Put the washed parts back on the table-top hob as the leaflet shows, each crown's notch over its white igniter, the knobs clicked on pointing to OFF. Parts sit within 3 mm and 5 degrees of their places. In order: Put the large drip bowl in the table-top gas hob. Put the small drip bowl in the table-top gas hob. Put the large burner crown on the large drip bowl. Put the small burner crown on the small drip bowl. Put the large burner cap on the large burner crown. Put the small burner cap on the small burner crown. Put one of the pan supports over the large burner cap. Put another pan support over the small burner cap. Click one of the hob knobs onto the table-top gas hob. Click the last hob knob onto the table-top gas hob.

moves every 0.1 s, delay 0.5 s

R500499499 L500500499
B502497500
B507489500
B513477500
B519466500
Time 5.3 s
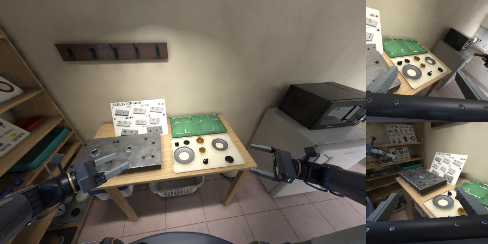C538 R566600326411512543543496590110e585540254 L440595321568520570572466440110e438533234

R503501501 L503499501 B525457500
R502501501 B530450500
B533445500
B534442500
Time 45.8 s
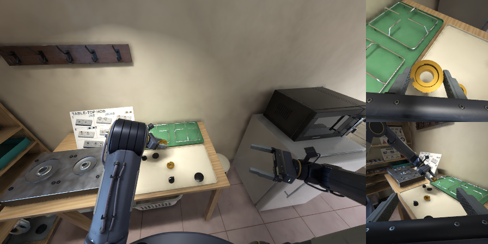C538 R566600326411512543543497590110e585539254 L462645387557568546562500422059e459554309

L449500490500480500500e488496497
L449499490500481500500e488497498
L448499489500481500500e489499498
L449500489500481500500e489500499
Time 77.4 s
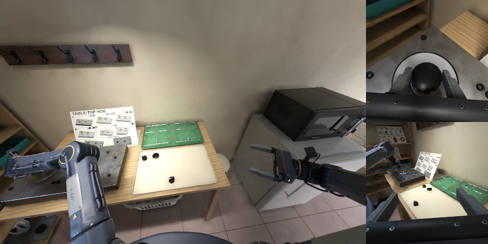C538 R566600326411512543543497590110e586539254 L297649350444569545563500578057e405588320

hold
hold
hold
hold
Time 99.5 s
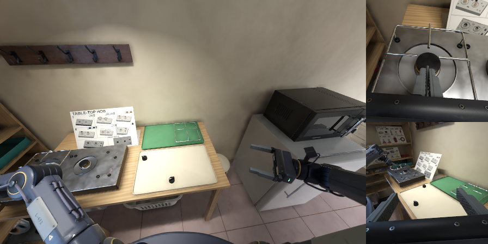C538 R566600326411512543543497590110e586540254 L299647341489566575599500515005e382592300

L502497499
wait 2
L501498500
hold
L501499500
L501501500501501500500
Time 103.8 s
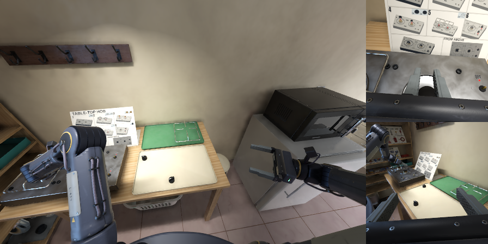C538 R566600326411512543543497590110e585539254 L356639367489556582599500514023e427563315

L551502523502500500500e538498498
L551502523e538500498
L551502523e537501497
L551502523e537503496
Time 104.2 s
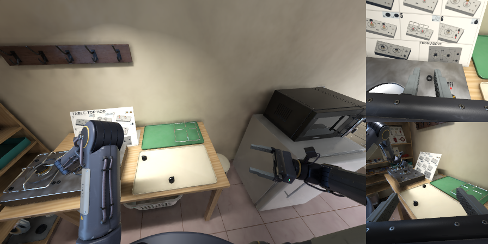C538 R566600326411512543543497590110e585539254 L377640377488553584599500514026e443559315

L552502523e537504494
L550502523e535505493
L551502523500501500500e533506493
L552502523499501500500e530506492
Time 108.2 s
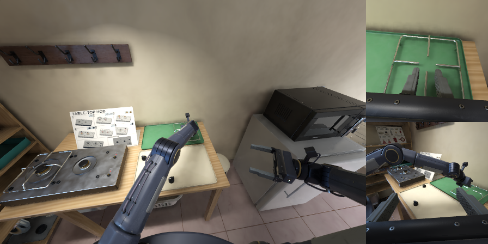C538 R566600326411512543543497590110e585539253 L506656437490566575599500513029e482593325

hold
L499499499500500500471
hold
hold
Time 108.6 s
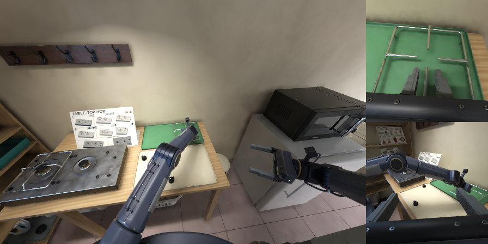C538 R566600326411512543543497590110e585539253 L507666438491566575599500512029e482600327

hold
hold
hold
hold
hold
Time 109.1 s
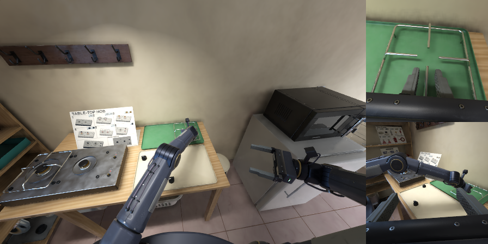C538 R566600326411512543543497590110e585539253 L507666438491566575599500512024e482600327

L499491499
L497482497
L487473490
L474471481
L463474473
L458481469
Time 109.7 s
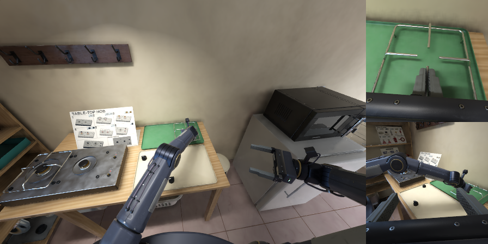C538 R566600326411512543543497590110e585539253 L506666438491566575599500512005e482599327

L455485467
L455487467e499465477
L454487466e501469476
L455487467
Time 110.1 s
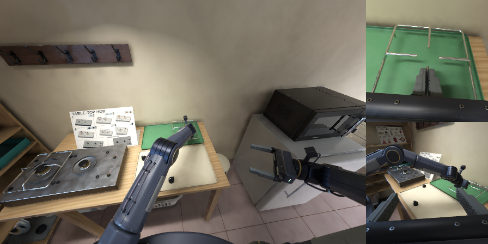C538 R566599326411512543543497590110e585539253 L500657433491566575599500512005e479581322

L454487467500498501500
L454488467
L455488468
L454488468
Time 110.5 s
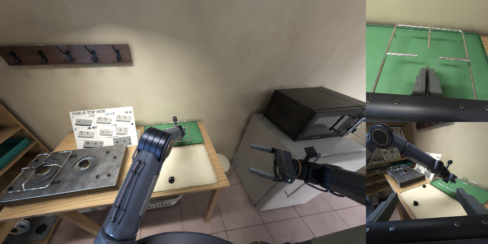C538 R566599326411512543543497590110e585539253 L481651420492566575599500511005e477564312

L453488468
L453490469
L453491470
L452493471
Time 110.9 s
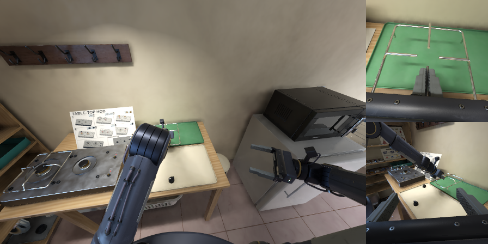C538 R566599326411512543543497590110e585539254 L463646406490566574599500513005e476555303

L450495472501499500500
L449496473
L450497474
L448498473
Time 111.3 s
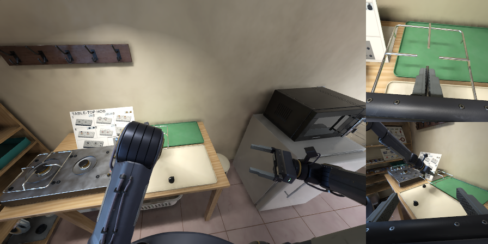C538 R566599326411512543543497590110e585539254 L444642394490566574599500513005e471548298

L450499474500499500500
L450499475e470498501
L449499475e471500502
L449499474e470501502
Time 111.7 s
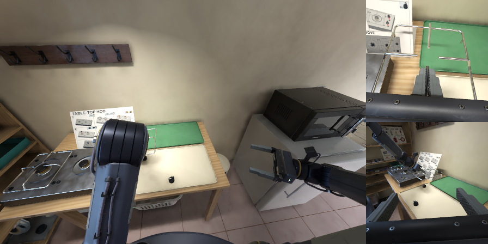C538 R566599326411512543543497590110e585539254 L423641382490566575599500513005e460545296

L449498474e470502501
L450498474
L449498474
L451499475501499500500
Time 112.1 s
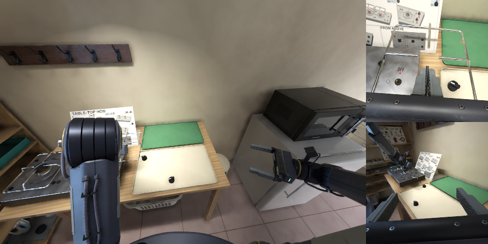C538 R566599326411512543543497590110e585539254 L403641372490566574599500514005e447543296

L451499475e473512507
L452500476
L457504478500499501500
L466508482
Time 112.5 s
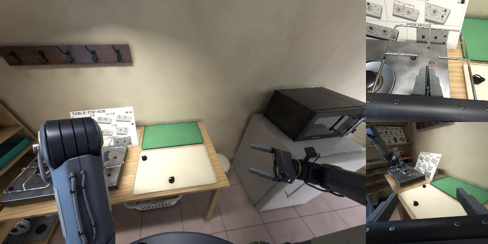C538 R566600326411512543543497590110e585539254 L381641362490566574599500514005e434545297

L481511489
L492511495
L499507499
hold
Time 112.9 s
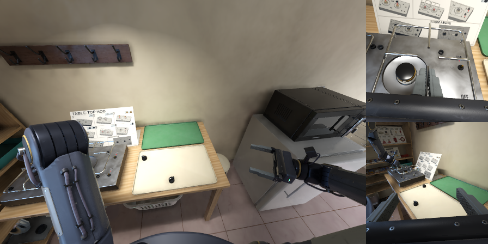C538 R566600326411512543543497590110e585539254 L361641352489566574599500514005e423550300

hold
hold
hold
hold
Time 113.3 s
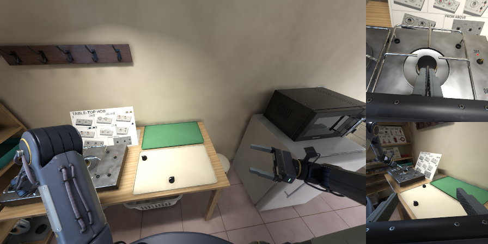C538 R566599326411512543543497590110e586539254 L354646348489566574599500515005e418555302

L501498499
hold
L501498499
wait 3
L500501500
L500503500
L500504500
L500504499
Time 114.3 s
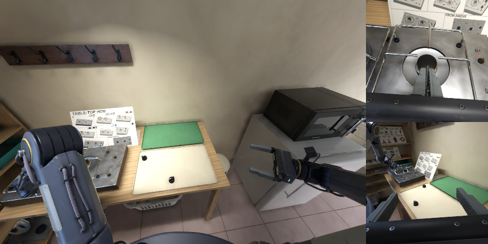C538 R566600326411512543543497590110e585539254 L354646348488566574599500515005e418554302

L500505499
L500505499
L500504499e499506506
hold
hold
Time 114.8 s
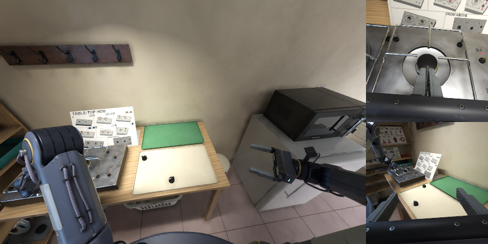C538 R566600326411512543543497590110e585539254 L354648349488566574599500515005e417556303

hold
L501501499500500499518
hold
hold
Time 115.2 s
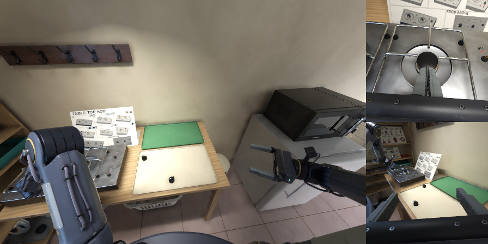C538 R566600326411512543543497590110e585539254 L354650349488566575599500515005e417557305

hold
hold
hold
L500496499
L500489499
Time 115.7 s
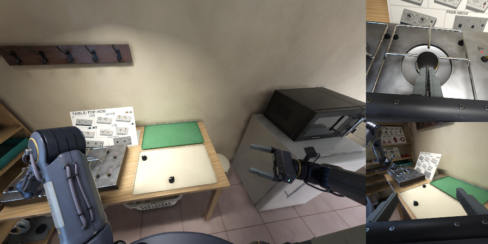C538 R566600326411512543543497590110e585540254 L354650349489565575599500515005e417558305

L503480500500499501500
L510471504500496501500
L519471509500491500500
L530483514501486500500e538477486
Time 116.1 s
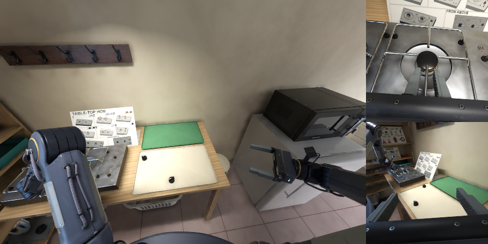C538 R566600326411512543543497590110e585539254 L354651349489566575599500515023e417557305

L539497517501483500503e542485494
L542505517501482501500e546493503
L541507516501481501504e553501512
L541509515501481501500e563510518
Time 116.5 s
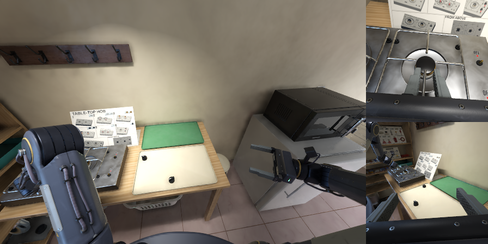C538 R566600326411512543543497590110e586539254 L357642350486566574598500519023e424549299

L541509516501481500500e569517518
L541508516500481500500e571523514
L542508516499481499500e569525508
L542509516499481499503e557523501
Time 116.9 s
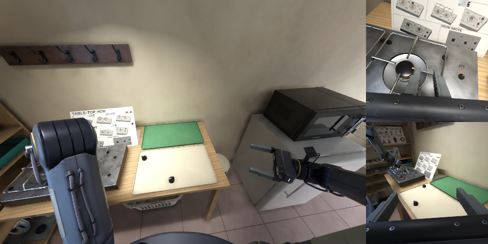C538 R566600326411512543543497590110e585539254 L372641357468564569591500542027e443545299

L541509516499482498504e535513495
L542510516498481497500e514503494
L541509515497481497500e494495498
L542509515497481496500e483495504
